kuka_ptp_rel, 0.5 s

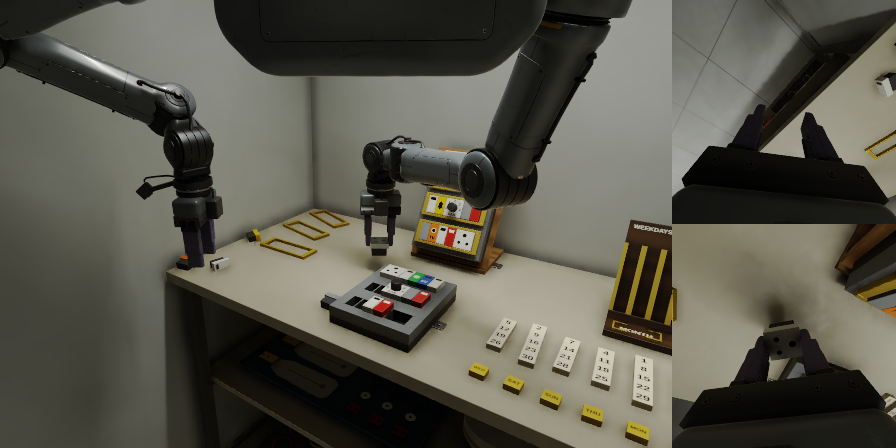R joints 14 -7 -26 74 -18 -89 -140, 457 -11 77, 1 0 -100, 8 -100 0, 44. L joints 9 78 -56 131 -59 -39 38, 196 331 143, 0 -1 -100, 100 1 0, 52. Torso joints 596. Base. Camera -560 -12 500, 93 10 -35, 10 -99 -1

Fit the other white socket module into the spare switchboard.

R: PTP_REL {A1 -19.07, A2 3.36, A3 -1.18, A4 31.16, A5 -6.72, A6 -13.56, A7 -16.36}
R: GRIP(33.8)
L: PTP_REL {A1 0.05, A2 0.00, A3 0.03, A4 0.09, A5 -0.13, A6 0.01, A7 0.13}
